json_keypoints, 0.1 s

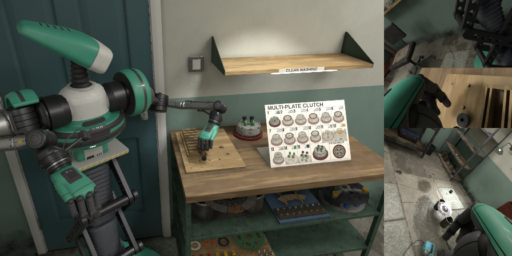R 485 -202 278, 13 2 -99, 97 21 13, 5, tips 15 32 125, 16 61 126, 7 43 74, -10 40 66, -21 39 59. L 188 476 66, -1 1 -100, -21 98 1, 21, tips 15 -22 125, 15 -72 125, 6 -43 74, -10 -40 66, -21 -39 59. Base. Camera 1076 -389 801, -67 59 -44, 66 75 0
{"right": {"points": [469.2, -204.4, 396.9, 473.2, -204.7, 276.3, 497.1, -199.4, 279.7], "thumb": [14.9, 32.4, 124.6], "index": [15.7, 61.2, 125.7], "middle": [6.5, 43.1, 73.6], "ring": [-10.1, 40.1, 66.1], "little": [-21.3, 39.1, 59.3]}, "left": {"points": [188.6, 474.6, 185.9, 183.6, 495.9, 66.2, 192.1, 456.2, 65.7], "thumb": [14.8, -21.9, 124.7], "index": [15.1, -71.7, 125.5], "middle": [6.3, -43.3, 74.4], "ring": [-9.6, -40.4, 65.8], "little": [-21.0, -39.1, 59.3]}, "base": [0.0, 0.0, 0.000]}

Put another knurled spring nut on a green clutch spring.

{"right": {"points": [469.2, -204.6, 396.9, 473.0, -204.9, 276.3, 497.3, -199.6, 279.6], "thumb": [14.8, 32.5, 124.6], "index": [16.3, 61.3, 125.8], "middle": [6.5, 43.1, 73.7], "ring": [-10.1, 40.1, 65.9], "little": [-21.0, 39.1, 59.4]}, "left": {"points": [187.9, 476.3, 176.2, 182.9, 496.9, 56.3, 191.4, 457.3, 56.0], "thumb": [14.9, -21.6, 124.7], "index": [15.0, -71.7, 125.4], "middle": [6.2, -43.3, 74.5], "ring": [-9.7, -40.4, 65.9], "little": [-21.5, -39.3, 59.1]}}
